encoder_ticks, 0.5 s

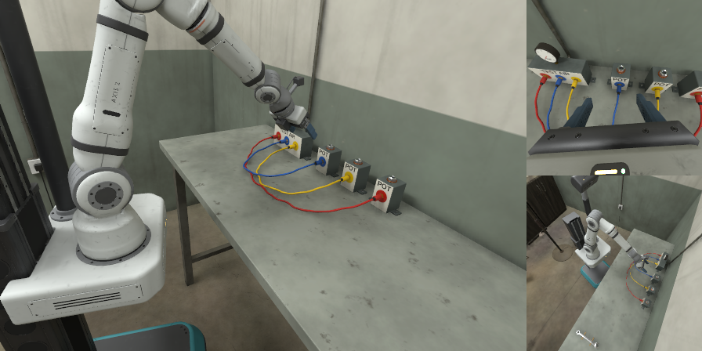R joints -19 13 117 -136 -6 -52, 612 210 173, 65 31 -70, 47 -88 5, 80. Torso joints 446. Base. Camera 242 -630 494, 25 85 -47, 97 -26 5
1829,2192,3384,503,1978,1455,80,446,0,0,2048

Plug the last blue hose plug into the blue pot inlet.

1830,2164,3403,519,1971,1433,110,446,0,0,2048
